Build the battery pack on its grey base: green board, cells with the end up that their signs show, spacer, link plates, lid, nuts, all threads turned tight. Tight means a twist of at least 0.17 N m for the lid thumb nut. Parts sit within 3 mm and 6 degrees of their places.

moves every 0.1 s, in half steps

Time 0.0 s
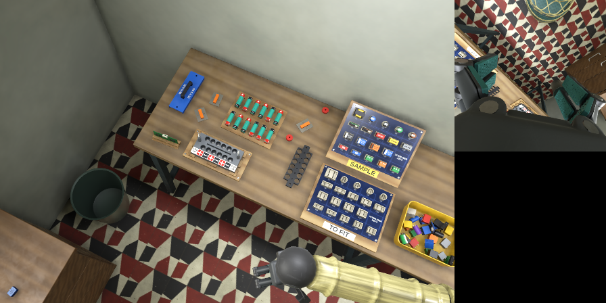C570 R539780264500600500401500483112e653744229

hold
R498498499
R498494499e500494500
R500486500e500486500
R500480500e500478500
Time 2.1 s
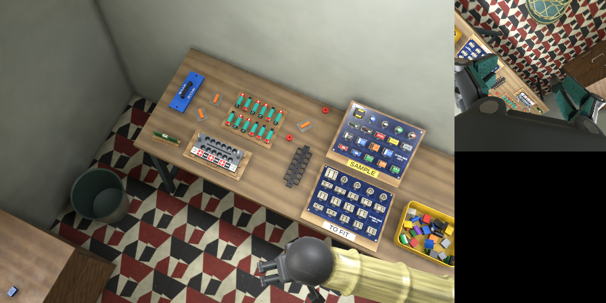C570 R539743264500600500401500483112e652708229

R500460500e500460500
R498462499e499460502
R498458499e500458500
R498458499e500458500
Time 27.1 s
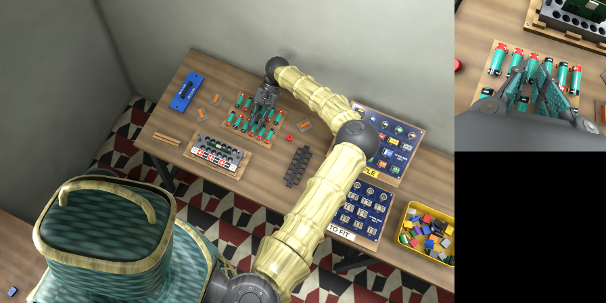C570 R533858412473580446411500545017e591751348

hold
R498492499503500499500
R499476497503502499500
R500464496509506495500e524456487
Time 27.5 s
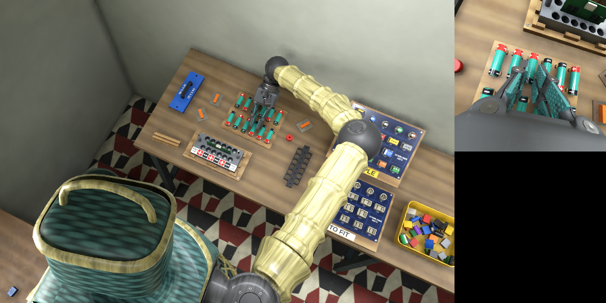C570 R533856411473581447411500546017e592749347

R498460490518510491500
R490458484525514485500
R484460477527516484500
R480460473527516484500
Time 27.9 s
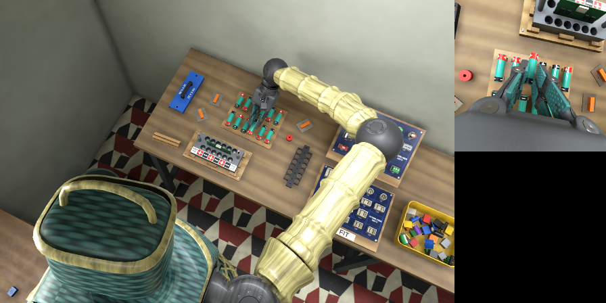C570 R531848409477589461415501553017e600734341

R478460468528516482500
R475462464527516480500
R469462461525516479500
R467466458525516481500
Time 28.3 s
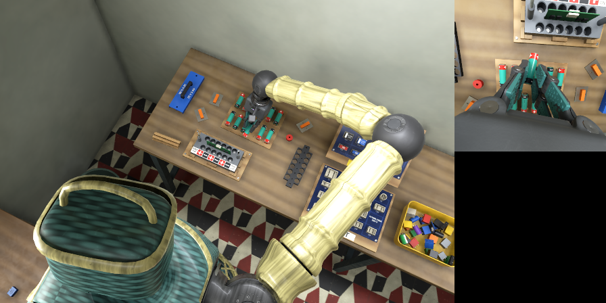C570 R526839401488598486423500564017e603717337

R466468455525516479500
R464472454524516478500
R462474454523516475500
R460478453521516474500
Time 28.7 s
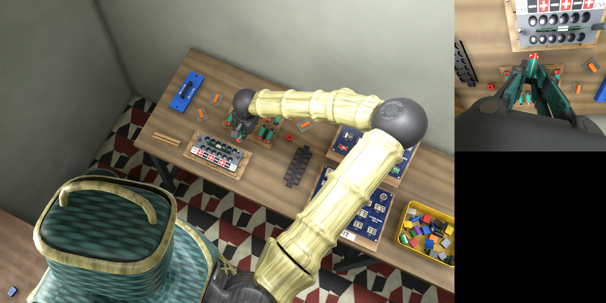C570 R518833391504600505431499572017e596700339

R459482455521518474500
R460486457521518474500
R462490458521516474500
R464496459519516474500
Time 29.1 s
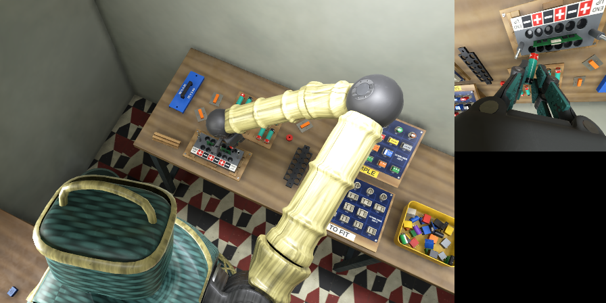C570 R510830381525595519440499580017e579691348

R468500461518518471500
R470504464518518471500
R473510468516516470500e394522552
R477516474516516470500
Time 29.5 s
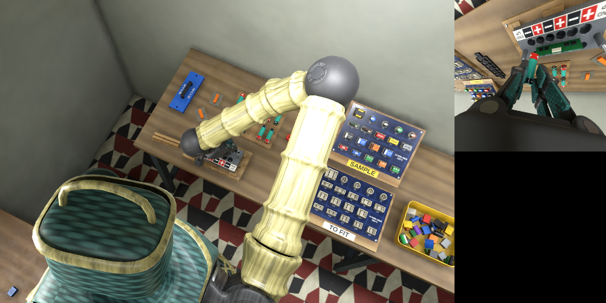C570 R503831373547584527451500587017e557693360

R481520478516516470500
R488526483514516469500
R492534489512516470500
R498532495510514474500
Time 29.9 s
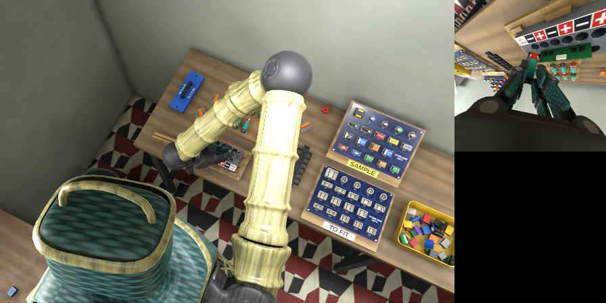C570 R501837369567568528461500592017e535703369

R501526498508510482500
R500516500505506489500
hold
R500500500
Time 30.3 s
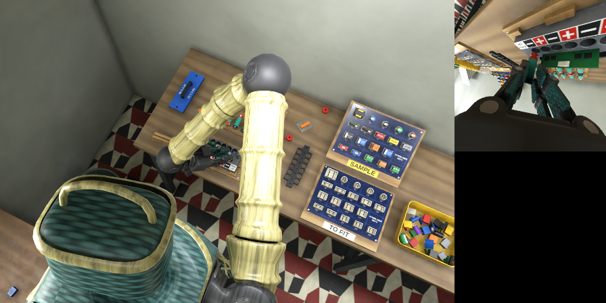C570 R501841369575560527466500594017e526709371

R501500498500500500500
hold
R500504500
R503510504
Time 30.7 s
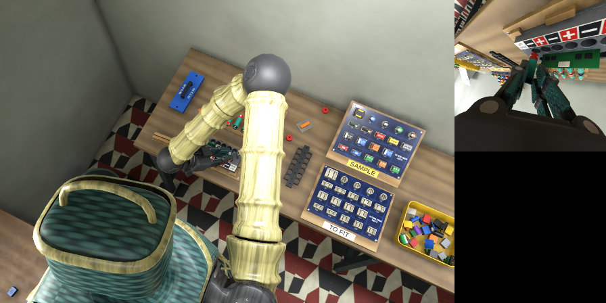C570 R501841369575560527466500594017e526709371

R505514504498500499500
R503514504
R501514503
R500516500
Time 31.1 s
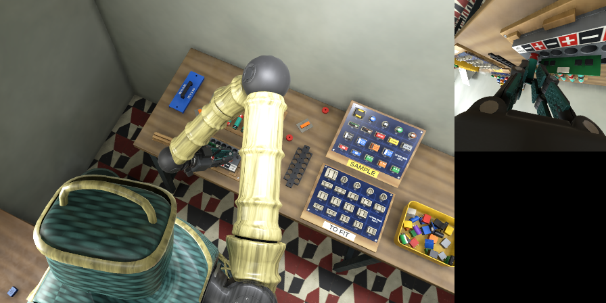C570 R501844370575560527466500594017e526712372

R500520500
R500522500
R500518500
hold
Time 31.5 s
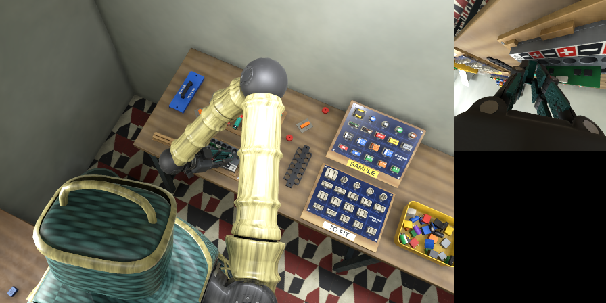C570 R501848370575560527466501594017e525715372

R500502500
hold
hold
R500502500500500500510
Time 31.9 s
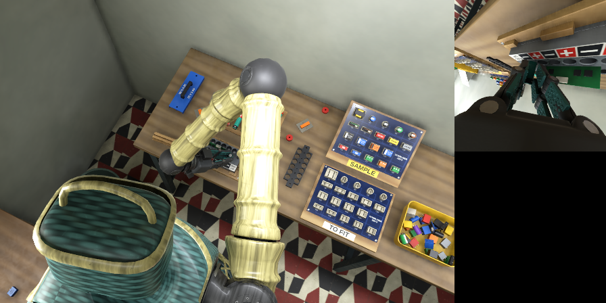C570 R501848370576560527466500594017e525715372

R500502500500500500505
hold
hold
R496492498499502502500
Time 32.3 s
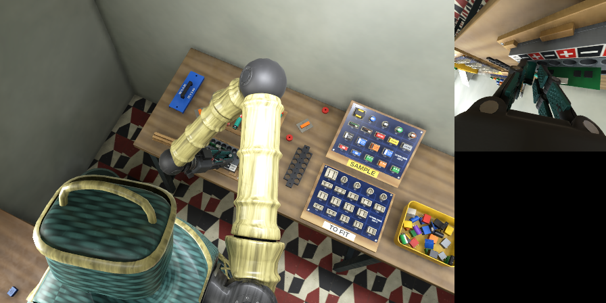C570 R501849370575560527466500594022e525716372

R490482498498506504500
R487476499498512508500
R489480499496520514500
R494484504495528520500
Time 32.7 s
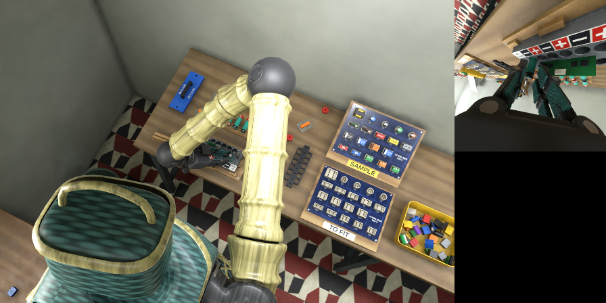C570 R499845370574565519475500597022e530713371

R495486506496530522500
R496488509496530522500
R495488511498530523500
R498490514499530522500e572506483
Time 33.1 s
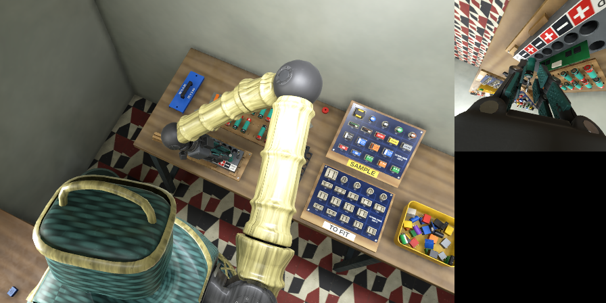C570 R498841372562578500500500600022e545711368

R499492517501530522500e573510481
R499494517502532523500
R501492518503532521500
R500494520505530522500
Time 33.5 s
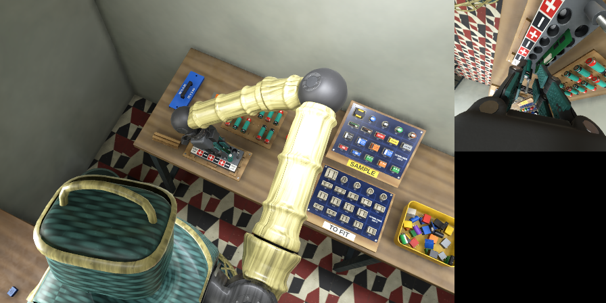C570 R498840375549586489521500598022e560713364

R501496522506530520500
R502498523508530521500
R504498524508530521500
R503498526510530520500
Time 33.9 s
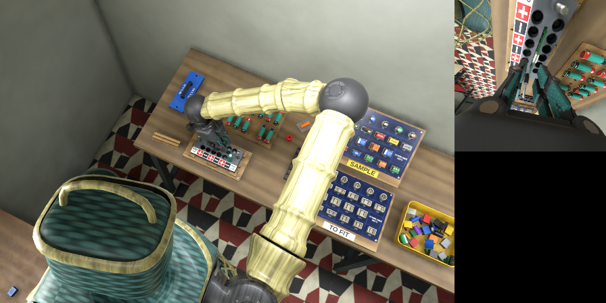C570 R498839381530594484545500589022e573715359

R503500526511530518500
R503502526511530518500
R503502526513530519500
R505502527516530518500
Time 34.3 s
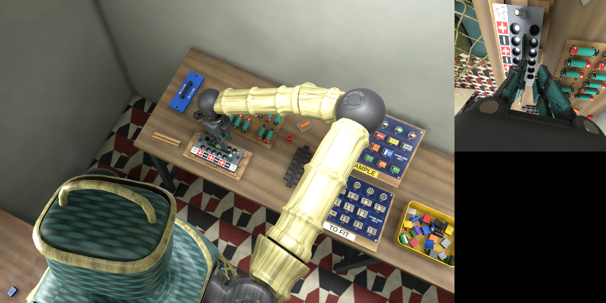C570 R499840387513598488564500577022e583718353

R505502527517530517500
R504504529515530516500
R504506529516530514500
R505506527517530515500e539520474
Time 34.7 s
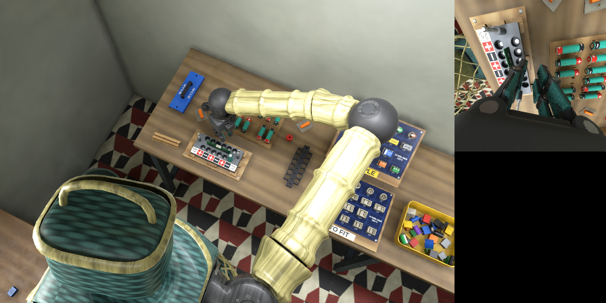C570 R500841393501600499580500560022e591720348

R505506527520530514500
R505506527521530512500
R503506526520530509500
R503508526520530509500
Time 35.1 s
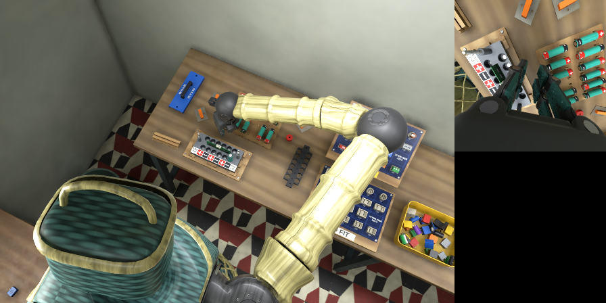C570 R501842399494599514591500541022e597724344

R503508526521530507500
R505508522522530506500
R503508521523530507500
R503508521523530507500e514540489
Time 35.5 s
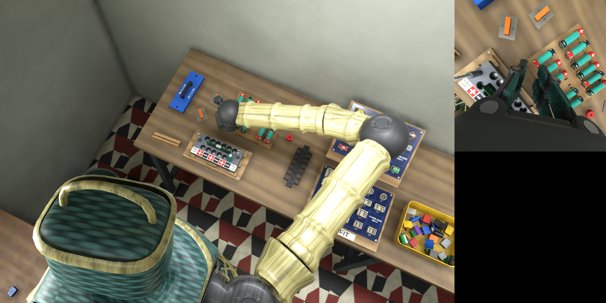C570 R502844404494595531598500519022e600728342

R503508521522530504500e510548493
R501508521523532502500
R501510518522532499500
R500510515523530498500
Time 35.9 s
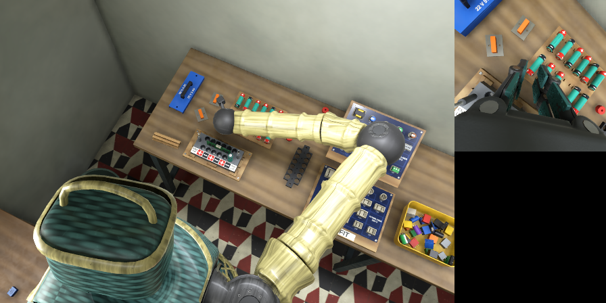C570 R503846409502589546600500496022e601738341

R500508513523530498500
R501510512523530498500
R500510509522530495500
R498510508521530492500
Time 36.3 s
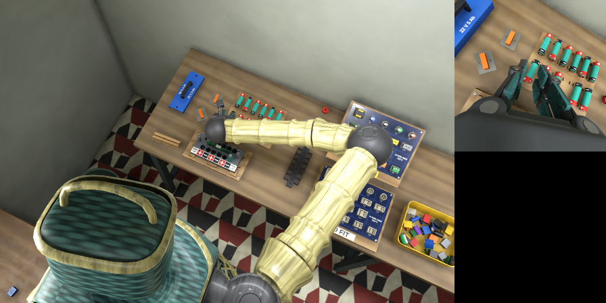C570 R503848411516580558596500473022e598748343

R497510505521530492500
R496508503519526493500
R497504501514520493500
R498502499509512495500
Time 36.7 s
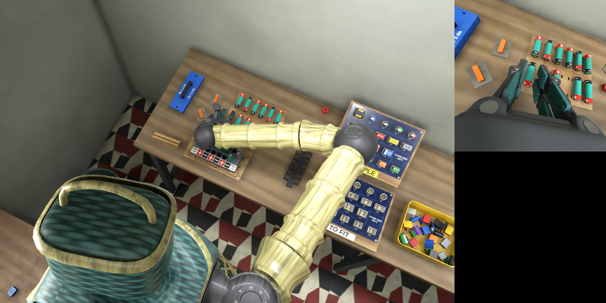C570 R503849412530571563590500457022e591755347

hold
hold
R503514499
R507526499500502500500
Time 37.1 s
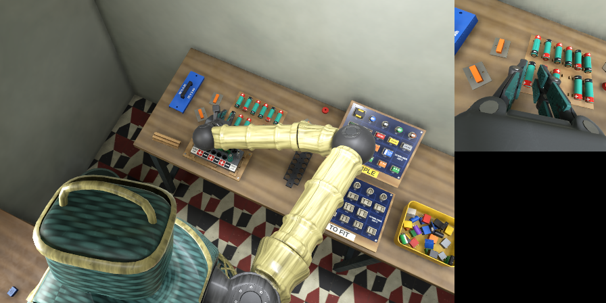C570 R503851411531571564590500456022e590757347

R505528498
R503524499
R500520500
R500518500
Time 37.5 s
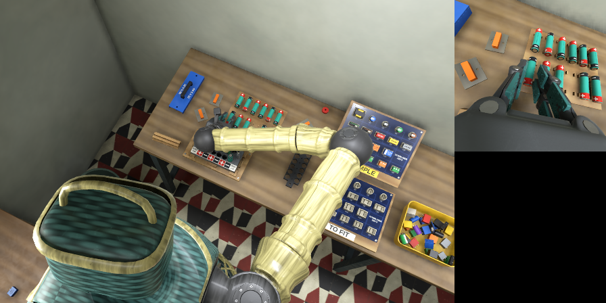C570 R504856411531571563590500455022e589760347

hold
R501504498
R500502500500500500478
hold
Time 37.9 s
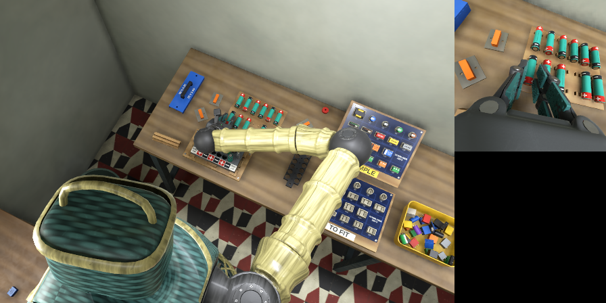C570 R504857411531571564590500456020e589761347

hold
R500500500
R500498500
R500486500498498499500
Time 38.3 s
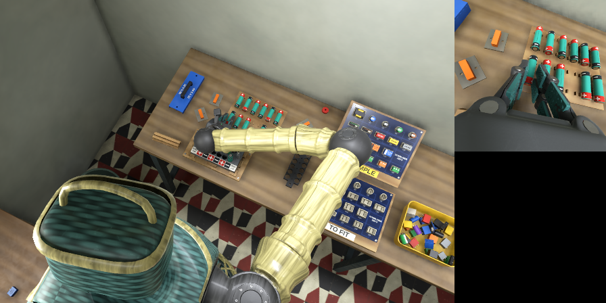C570 R504857411531571563590500456017e589761347

R500472500496494500500
R503472499489484504500
R505480498484474506500
R507484494481470507500
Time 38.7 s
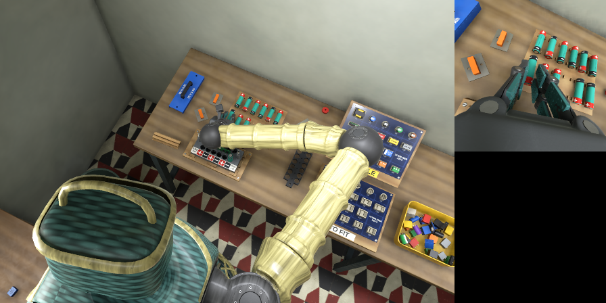C570 R505852411521577561595499469017e594754345

R505482494479468508500
R503480493478468505500
R502478490478468505500
R501478487479468503500
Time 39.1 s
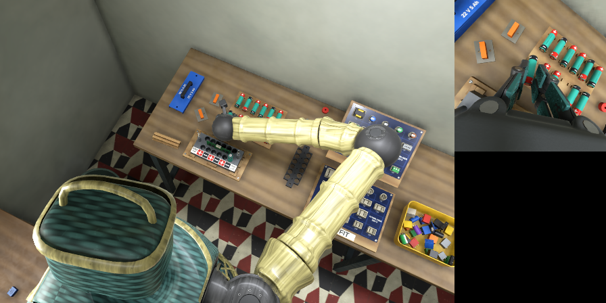C570 R506848409505586551600500492017e601743341

R500478487478466501500
R498478486478468501500
R498476486477468498500
R497476483478468496500
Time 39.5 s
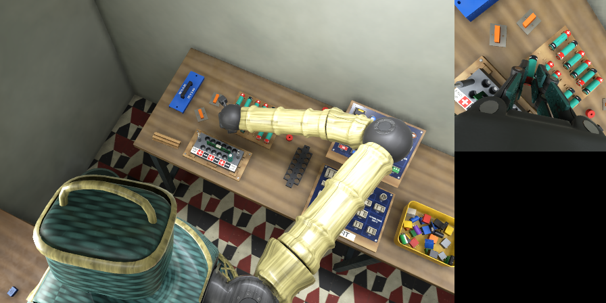C570 R505844406495592538599499513017e602730340

R496476480478468496500
R494476480478468494500e489454506
R492476479479468493500
R490478478479468493500
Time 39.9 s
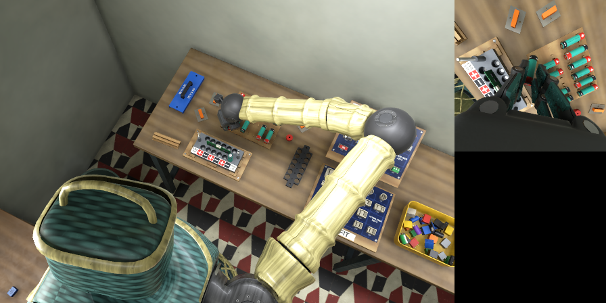C570 R504838401492598520592500540017e599719341

R490478478478468490500
R490478478479468488500
R489480475482466487500
R489480475482468487500
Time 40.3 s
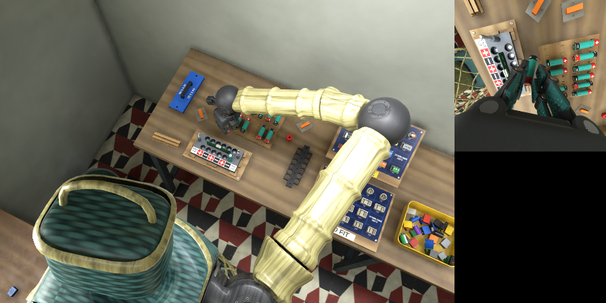C570 R502834396497600505579499561017e594712344

R488482474483468485500
R488484474483468483500
R488484474485468484500
R488486474486468482500
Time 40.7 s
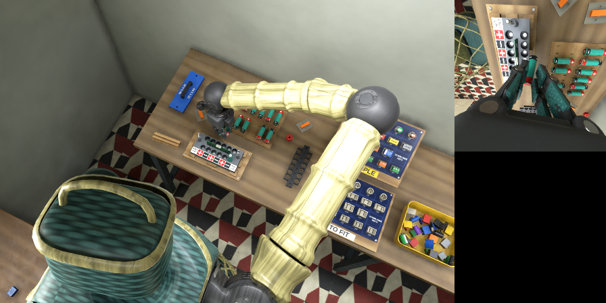C570 R500830390509599494563499578017e586708349

R487488472486468482500
R488492473487468481500
R488492474489468482500e453490525
R488496474491468481500
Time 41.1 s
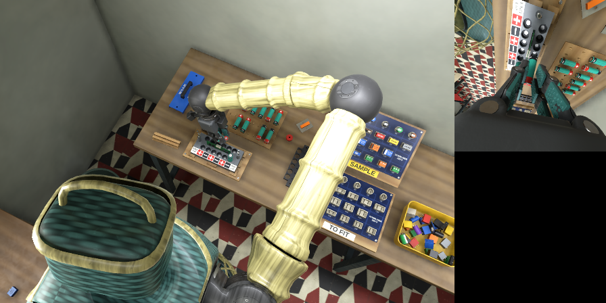C570 R497829385523597489544500590017e576704354

R489498475491468481500
R491500476492468479500
R491504476495468478500
R491508476497470479500
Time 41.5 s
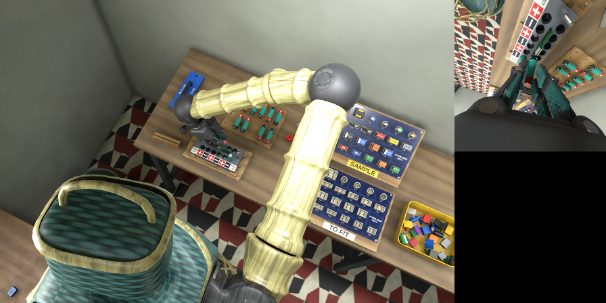C570 R495829379542591493518499598017e564701360

R492510479497468479500
R496512480497468479500
R495516482499468478500
R497522483501468478500
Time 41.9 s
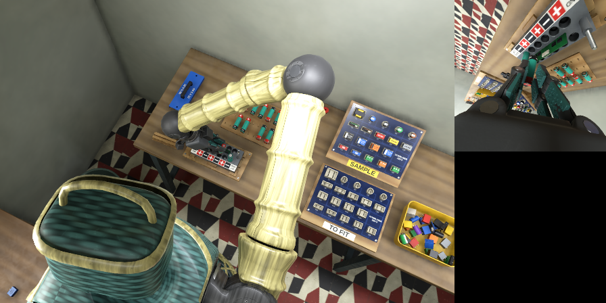C570 R494833375556583504494500600017e549700365

R499524484503468479500
R501528487503468479500
R504530491505470480500
R503526493505476485500
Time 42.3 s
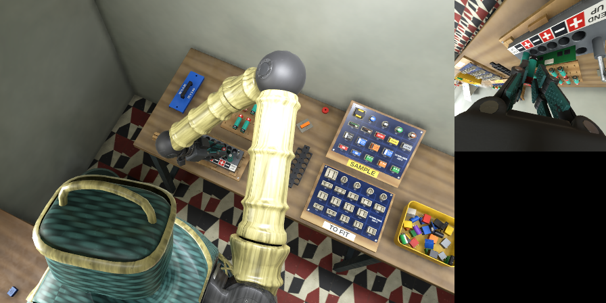C570 R495839373565573520472499596017e534702369

R502518496502484490500
R501508498501492494500
R500502500
hold
hold
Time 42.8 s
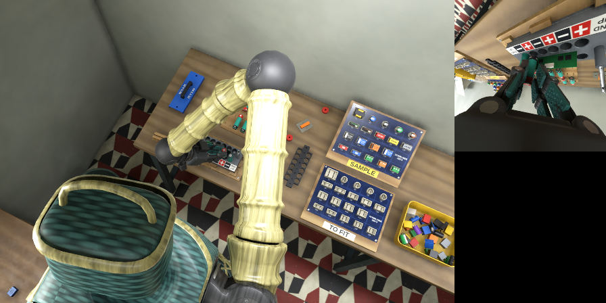C570 R495841372567570524467500594017e528704370

R503508499497500501500
R504516500496500500500
R503518499
R501520498
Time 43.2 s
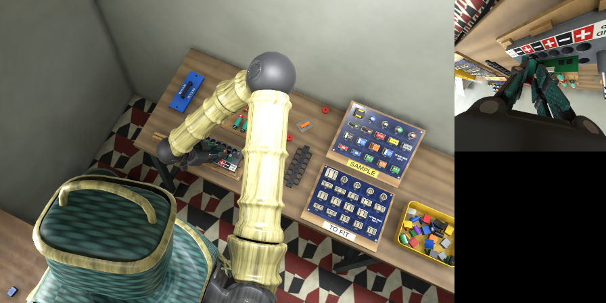C570 R496843372567571522467502594017e528706370

R500524500
R500526500
R498518499499500502500
hold
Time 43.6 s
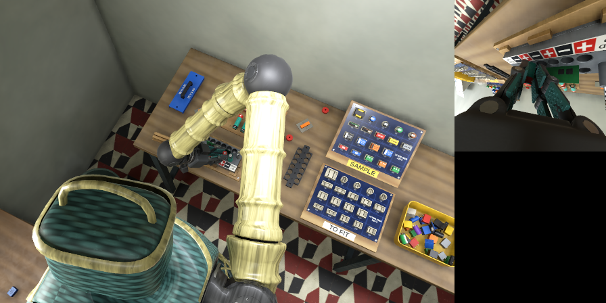C570 R496848372567571522467502594017e527710371

R500502500
R500502500
R500502500499500502510
R500502500500500500505
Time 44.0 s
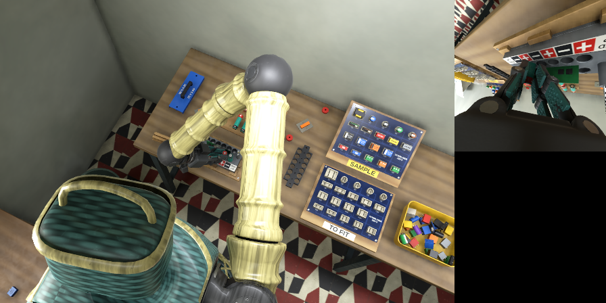C570 R496848372567571522467502594020e528710371

hold
hold
R498498499499500502500
R494488499498504504500
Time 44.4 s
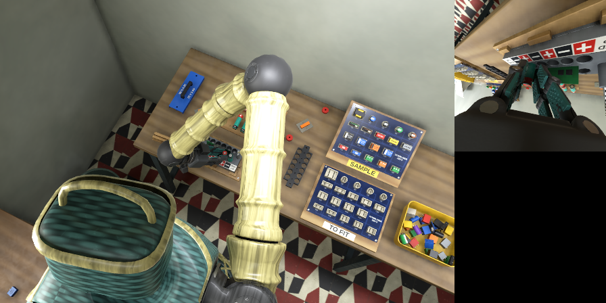C570 R496848372567571522467502594022e528710371

R487478499497508505500
R487476499498516510500
R492482503497526516500
R498484510495532520500
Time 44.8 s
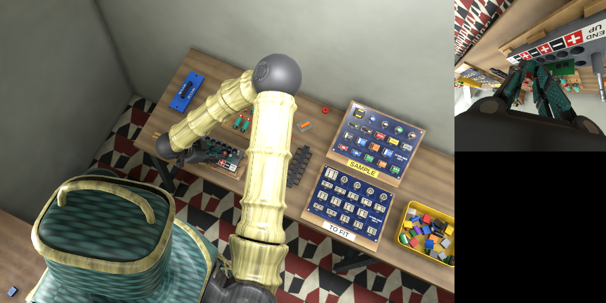C570 R493844372563577513478501598022e534707370

R501486512497532521500e577504485
R501488516499532522500
R501490518499532522500
R503492521499532522500
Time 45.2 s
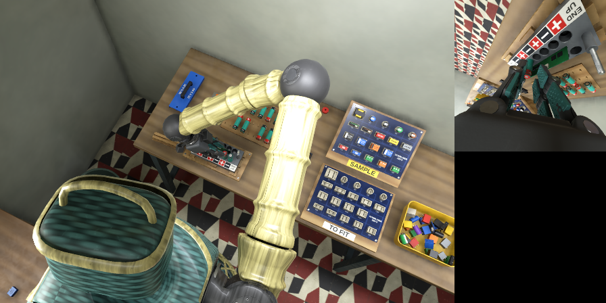C570 R493841375553585499499501600022e550708366

R506492525501532521500
R509494528503532521500
R508494530505532522500
R509496533506532520500
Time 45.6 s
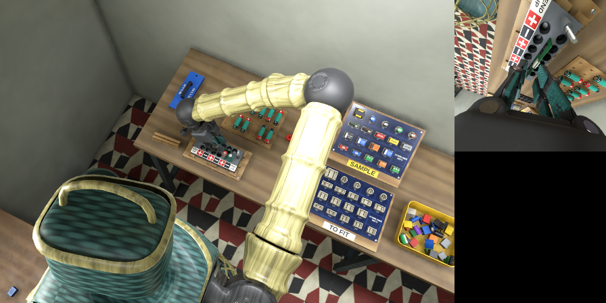C570 R495839382535593489526502597022e565710362

R510498536509532519500
R512500536509532519500
R514500537510532520500
R514500537511532518500
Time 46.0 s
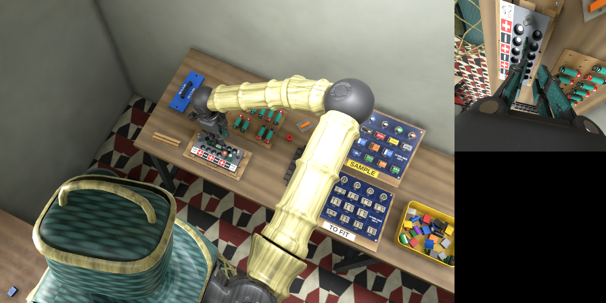C570 R497839389520597488546502589022e577713356

R515502540512532517500
R515502540514532518500
R515504540514532518500
R516504541515532516500
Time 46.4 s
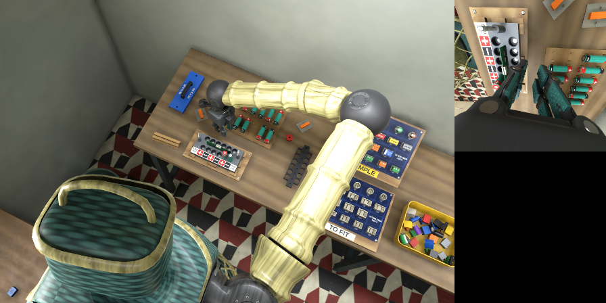C570 R501840398504600495568501573022e586716351

R516504543517532515500
R513504543518532513500
R514506542518532513500
R515508540519530511500e525520483
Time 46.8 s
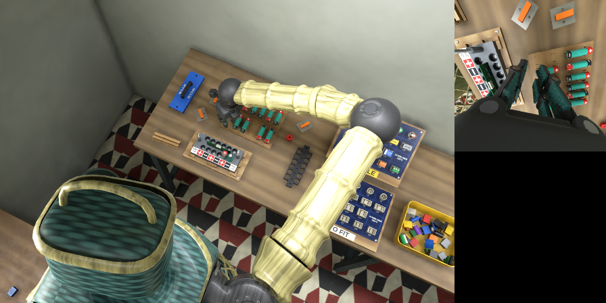C570 R504841408494600508583501555022e592719347

R515508538519532511500
R515508538520532509500
R514508537521532507500
R513510535522532506500
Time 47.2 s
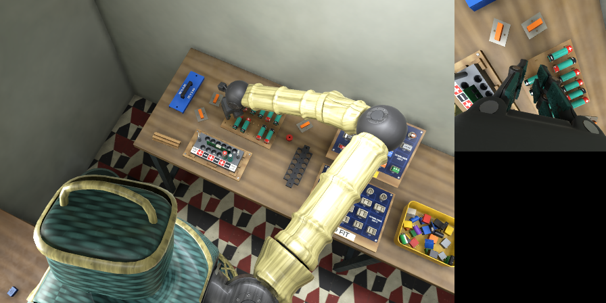C570 R507843416490597524594501534022e596723344

R513510535522532506500
R512510532522532504500
R510510531523532502500
R509510528522532501500
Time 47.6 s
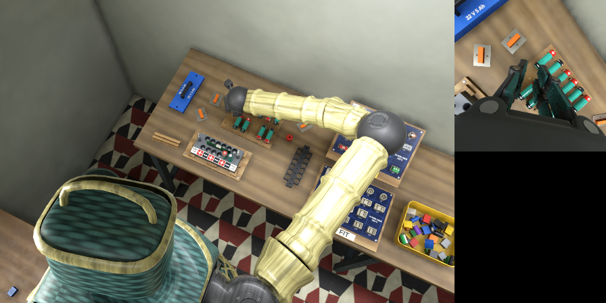C570 R510845423495591540599501510022e598728343

R508510526522532499500
R507508523523532498500
R506510520521532497500
R503510517521534497500
